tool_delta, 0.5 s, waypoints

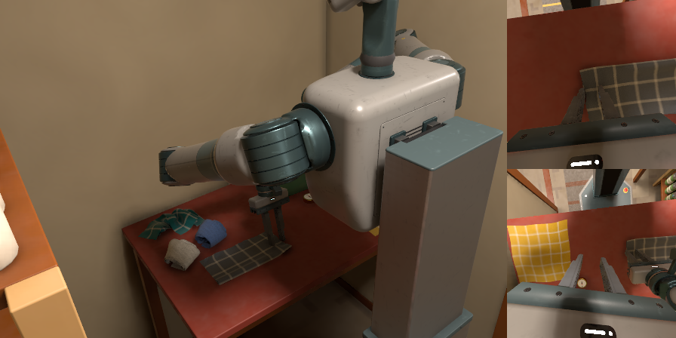R 174 770 1258, 8 99 -12, -94 3 -33, 42. L 9 964 1178, 12 96 -25, -83 -4 -56, 33. Base. Camera 980, -4 50 86, 100 7 0

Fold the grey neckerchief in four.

R500500500 L500508501500500500485 B500500500
